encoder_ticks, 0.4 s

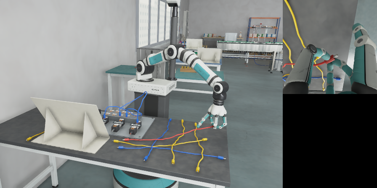R joints -63 58 62 -3 60 24, 380 610 895, 3 -3 -100, 76 65 0, 11, tips 0 -13 131, 92 -30 144, 7 12 132, -7 12 132, -97 -31 142. Torso joints 698. Base. Camera 1771 751 1499, -87 -40 -29, -42 91 1
1329,2708,2757,2015,2734,2319,11,0,-13,131,92,-30,144,7,12,132,-7,12,132,-97,-31,142,698,0,0,2048

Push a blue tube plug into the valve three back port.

1366,2573,2830,2015,2797,2278,0,0,1,121,90,-29,145,1,0,122,-1,-2,120,-96,-31,142,698,0,0,2048
